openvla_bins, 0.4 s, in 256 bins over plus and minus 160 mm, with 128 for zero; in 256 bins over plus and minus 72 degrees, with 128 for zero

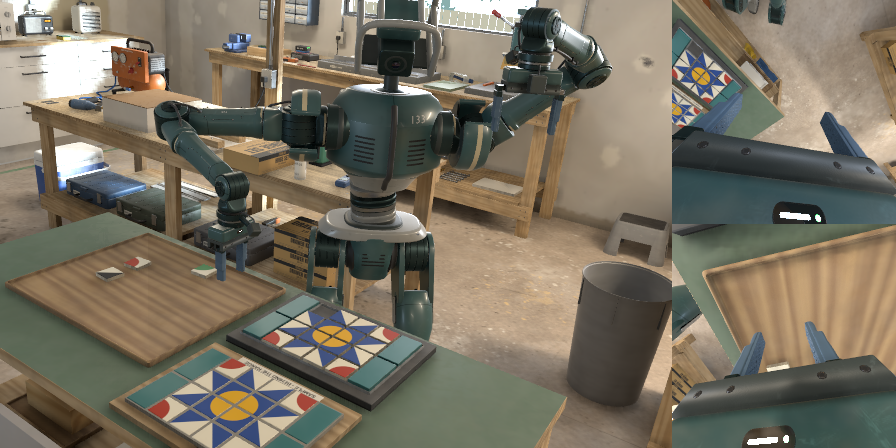R -246 109 1535, -7 93 37, -54 27 -80, 57. L 393 -204 1376, -7 93 36, 100 5 7, 110. Base. Camera 750, 7 -93 -37

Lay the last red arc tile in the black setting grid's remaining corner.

45 109 161 128 127 128 133 128 128 128 128 128 128 255 128 128 128
